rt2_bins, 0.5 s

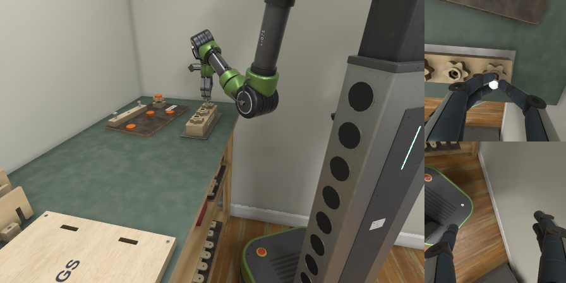R 197 -211 767, 38 -11 -92, 69 -63 36, 126, tips 0 -75 146, 12 74 147, -12 74 147. L 498 288 926, 0 2 -100, 85 -53 -1, 6, tips 0 13 145, 12 -10 147, -12 -12 146. Base. Camera -505 572 1241, 85 -26 -47, -29 -96 0

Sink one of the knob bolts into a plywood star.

0 128 128 128 128 128 128 0 128 128 128 128 128 128 128 128 128 127 128 118 128 128 128 255 128 128 128 128 128 128 128 128 128 128 128 128
